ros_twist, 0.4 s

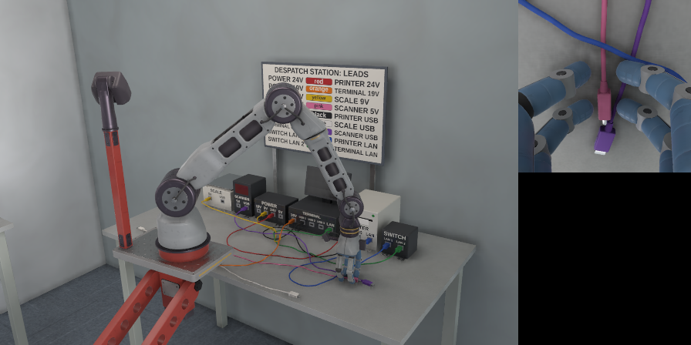R 537 -454 815, 0 0 -100, 100 9 0, 20, tips 19 -18 147, 18 18 146, -18 18 147, -18 -18 146. Base. Camera -838 -1025 1661, 79 52 -31, 54 -84 -4

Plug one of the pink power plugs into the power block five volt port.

twist: {linear: {x: -0.001, y: 0.019, z: -0.003}, angular: {x: 0.00, y: 0.00, z: 0.00}}
gripper: {position: 0.022}
thumb: {thumb_x: 0.000, thumb_y: 0.000, thumb_z: 0.000}
index: {index_x: 0.000, index_y: 0.003, index_z: 0.000}
middle: {middle_x: 0.000, middle_y: 0.000, middle_z: 0.000}
ring: {ring_x: 0.000, ring_y: 0.000, ring_z: 0.000}
cmd_vel: {linear: {x: 0.000, y: 0.000}, angular: {z: 0.000}}
